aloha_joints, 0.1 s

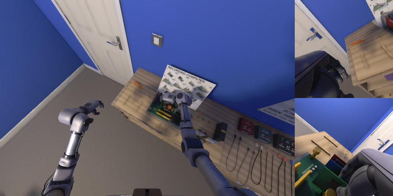R joints 22 2 67 50 -68 -75, 557 -144 98, 12 20 -97, 44 86 24, 14, tips 14 33 124, 22 62 125, 5 62 125, -11 40 61, -27 39 55. L joints -8 30 123 31 -73 2, 432 342 246, 0 0 -100, -97 26 0, 32, tips 15 -23 124, 23 -71 125, 5 -70 125, -11 -40 66, -27 -38 59. Torso joints 776. Base. Head 0 66. Camera 220 0 926, 41 0 -91, 0 -100 0
[-0.147, 0.520, 2.143, 0.534, -1.275, 0.026, 0.34, 0.015, -0.023, 0.124, 0.023, -0.071, 0.125, 0.005, -0.070, 0.125, -0.011, -0.040, 0.066, -0.027, -0.038, 0.059, 0.377, 0.032, 1.161, 0.867, -1.186, -1.301, 0.14, 0.014, 0.033, 0.124, 0.022, 0.062, 0.125, 0.005, 0.062, 0.125, -0.011, 0.040, 0.061, -0.027, 0.039, 0.055, 0.776, 0.000, 0.000, 0.000, 0.002, 1.148]

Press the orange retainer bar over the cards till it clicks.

[-0.147, 0.519, 2.143, 0.533, -1.275, 0.026, 0.34, 0.016, -0.023, 0.124, 0.022, -0.070, 0.125, 0.005, -0.071, 0.125, -0.012, -0.040, 0.065, -0.027, -0.038, 0.059, 0.367, 0.032, 1.206, 0.856, -1.209, -1.271, 0.13, 0.015, 0.033, 0.125, 0.022, 0.060, 0.125, 0.005, 0.060, 0.125, -0.012, 0.041, 0.064, -0.028, 0.038, 0.058, 0.776, 0.000, 0.000, 0.000, 0.002, 1.148]
